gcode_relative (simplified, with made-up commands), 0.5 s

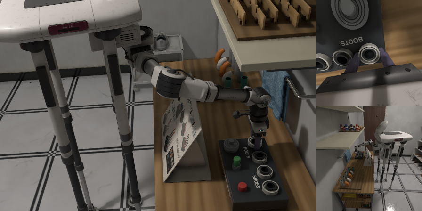R 631 -374 77, 0 0 -100, 21 98 0, 56. Base. Camera 47 -1393 1091, 15 80 -58, 97 -23 -7

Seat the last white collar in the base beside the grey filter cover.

G91 G1 X0.4 Y-0.1 Z-6.0 A0.0 B0.0 C0.0 S70.8
